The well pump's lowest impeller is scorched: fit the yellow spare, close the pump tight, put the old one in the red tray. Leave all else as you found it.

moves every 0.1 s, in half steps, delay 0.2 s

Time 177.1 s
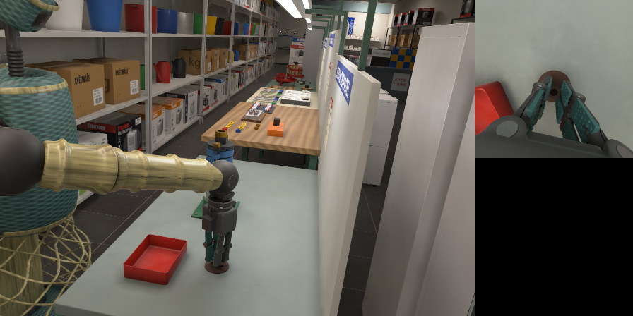C519 R495649468500600499574499433019e407560391

R497474501
R483454502
R463440500
R435438498
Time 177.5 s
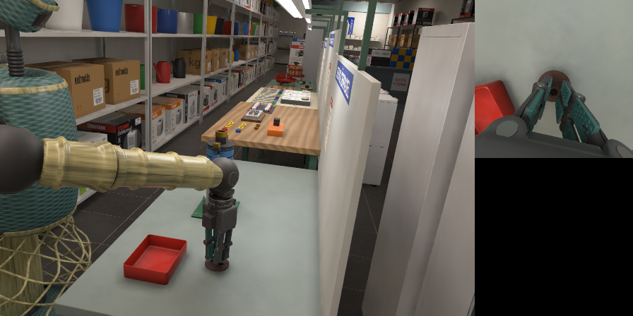C519 R495646468500600499574499433019e407558391

R408444496
R389464497
R384486499e432492454
R395504498e442504460
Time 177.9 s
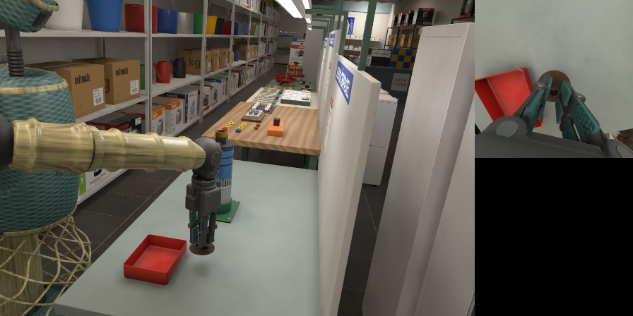C519 R481633467501600499574498433019e396550385

R414514498e453506469
R441514499e470506481
R463510500
R484506500
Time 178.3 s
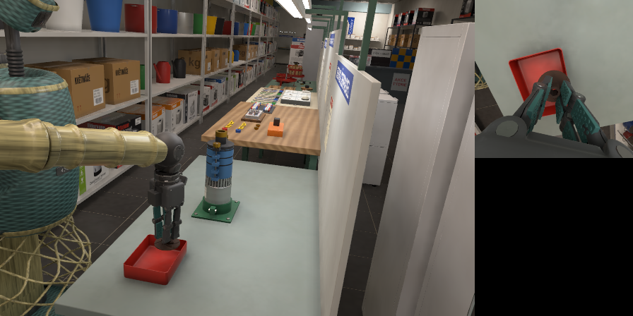C519 R459633466501600499574499433019e383549377

hold
hold
R499500502
R499502502
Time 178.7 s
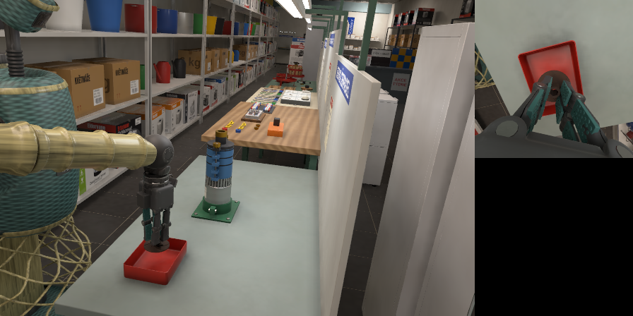C519 R454634466500600499574499433019e380550375

R500510500
R500524500
R500540500
R500550500
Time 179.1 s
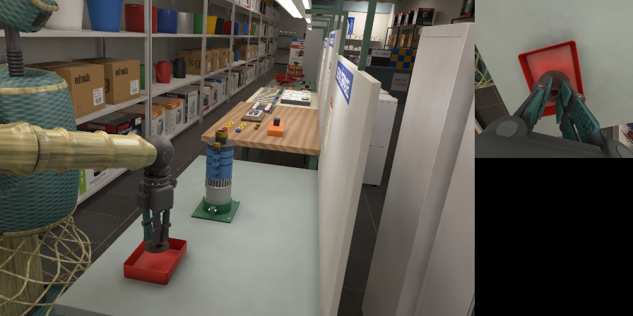C519 R454635466500600499574499433019e381550375

R500542500
R500528500
R500512500
R499504502500500500517
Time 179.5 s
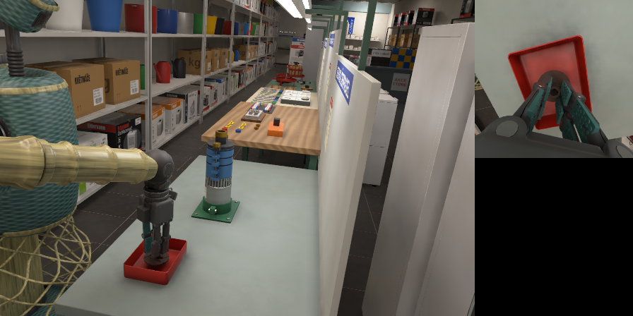C519 R454645466500600499574499433019e383554375

hold
hold
hold
R502500501
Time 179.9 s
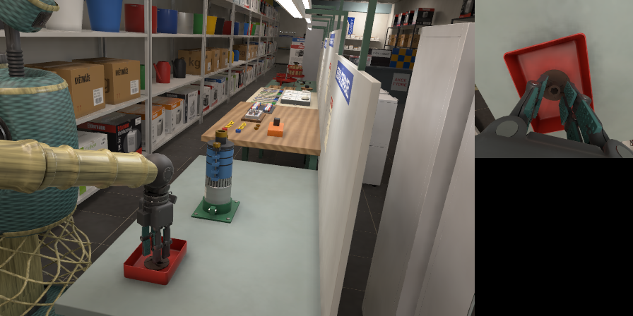C519 R454647466500600499574499433037e383555375

hold
hold
hold
R499486502
R499468502
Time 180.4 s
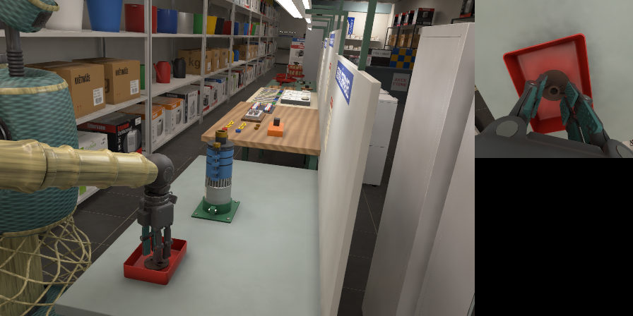C519 R454647466500600499574499433036e383555375

R497442501e485476498
R490418501e475468495
R472400505e463458493
R455390507500500500540e452454491
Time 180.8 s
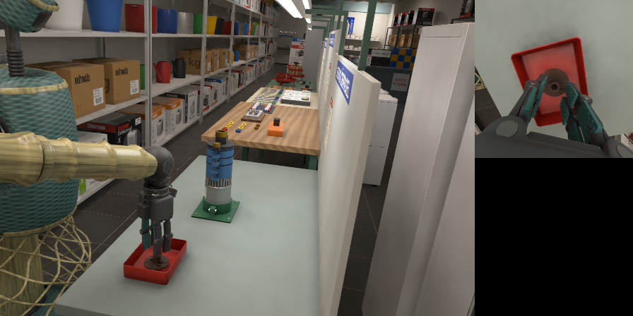C519 R454640466500600499574499433036e381552375

R445402508499500502540
R448422507499500502540
R462448506499500502540
R475468504499500502536
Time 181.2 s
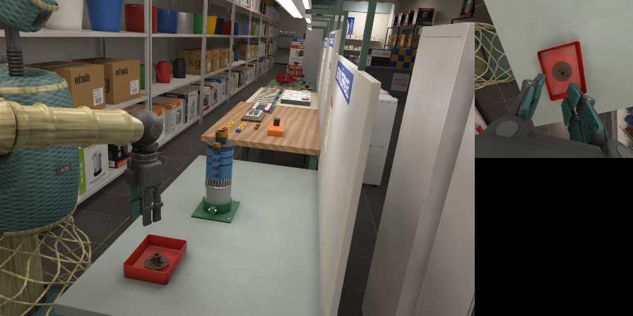C519 R445617468501600499574499432052e372542373

R487486502
hold
hold
hold
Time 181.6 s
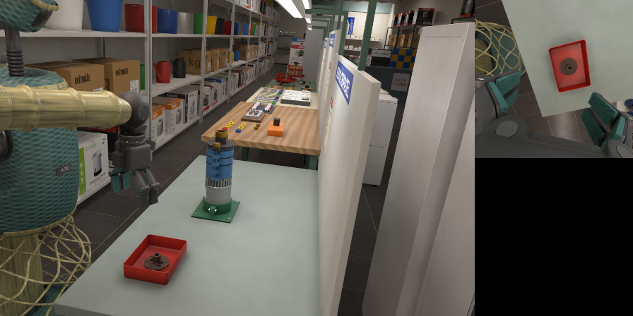C519 R439609468501600499574499433112e367538373

hold
hold
hold
hold
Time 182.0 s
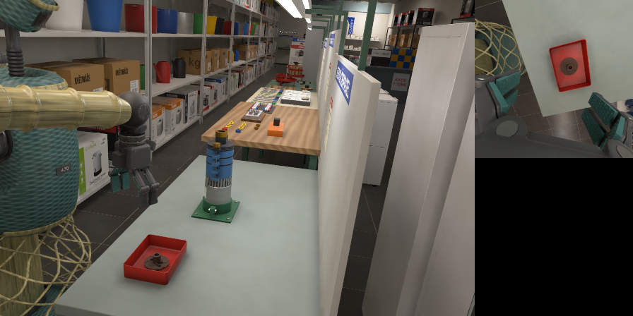C519 R439609468500600499574499433112e367538373

hold
hold
hold
hold
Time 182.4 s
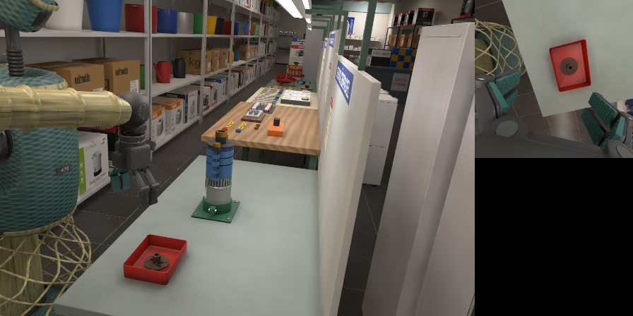C519 R439609468500600499574499433112e367538373

done
